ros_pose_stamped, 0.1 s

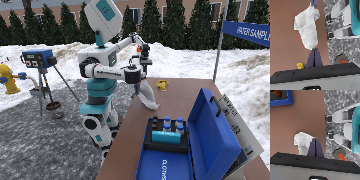R 321 -37 141, 0 1 -100, -95 31 0, 2. L 361 176 181, -1 -10 -99, -100 6 1, 2. Base. Camera 479 -1127 667, -15 90 -42, 99 14 -5
right_pose: {position: {x: 0.3212, y: -0.0374, z: 0.1407}, orientation: {x: -0.586, y: 0.810, z: 0.004, w: 0.005}}
right_gripper: {position: 0.0024}
left_pose: {position: {x: 0.3615, y: 0.1755, z: 0.1806}, orientation: {x: 0.684, y: -0.727, z: 0.032, w: 0.040}}
left_gripper: {position: 0.0024}
base: {forward: 0.0000, left: 0.0000, turn_left: 0.000}

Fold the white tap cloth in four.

right_pose: {position: {x: 0.3213, y: -0.0593, z: 0.1677}, orientation: {x: -0.611, y: 0.792, z: 0.000, w: 0.003}}
right_gripper: {position: 0.0031}
left_pose: {position: {x: 0.3587, y: 0.1698, z: 0.2056}, orientation: {x: 0.682, y: -0.731, z: 0.015, w: 0.020}}
left_gripper: {position: 0.0032}
